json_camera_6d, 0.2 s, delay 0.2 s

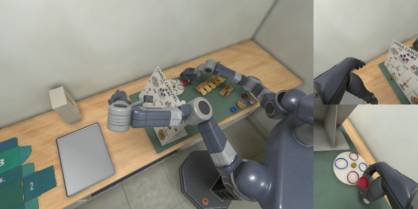R 220 -177 1175, -4 51 86, -85 -46 24, 36, tips 15 22 124, 24 73 125, 6 73 125, -10 42 56, -22 41 51. L -124 8 681, 10 34 93, 45 82 -35, 96, tips 15 12 123, 21 -106 124, 4 -106 125, -13 -107 122, -28 -104 102. Base. Camera 981, 4 -51 -86
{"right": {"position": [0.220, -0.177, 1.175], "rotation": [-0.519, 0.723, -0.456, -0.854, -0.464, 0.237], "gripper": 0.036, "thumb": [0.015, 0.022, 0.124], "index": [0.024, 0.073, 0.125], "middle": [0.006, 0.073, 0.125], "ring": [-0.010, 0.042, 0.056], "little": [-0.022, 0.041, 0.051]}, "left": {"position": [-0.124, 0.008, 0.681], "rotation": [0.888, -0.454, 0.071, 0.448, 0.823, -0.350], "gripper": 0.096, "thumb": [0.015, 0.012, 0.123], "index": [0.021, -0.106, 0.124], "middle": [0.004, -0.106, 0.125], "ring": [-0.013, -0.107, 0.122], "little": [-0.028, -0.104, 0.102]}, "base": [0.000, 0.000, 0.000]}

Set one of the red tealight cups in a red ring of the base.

{"right": {"position": [0.189, -0.154, 1.177], "rotation": [-0.582, 0.686, -0.437, -0.813, -0.515, 0.274], "gripper": 0.021, "thumb": [0.016, 0.032, 0.122], "index": [0.023, 0.067, 0.124], "middle": [0.006, 0.068, 0.123], "ring": [-0.010, 0.042, 0.056], "little": [-0.021, 0.040, 0.052]}, "left": {"position": [-0.124, 0.008, 0.681], "rotation": [0.888, -0.454, 0.071, 0.448, 0.823, -0.350], "gripper": 0.096, "thumb": [0.015, 0.012, 0.123], "index": [0.021, -0.106, 0.124], "middle": [0.004, -0.106, 0.125], "ring": [-0.013, -0.107, 0.122], "little": [-0.028, -0.104, 0.102]}, "base": [0.000, 0.000, 0.000]}
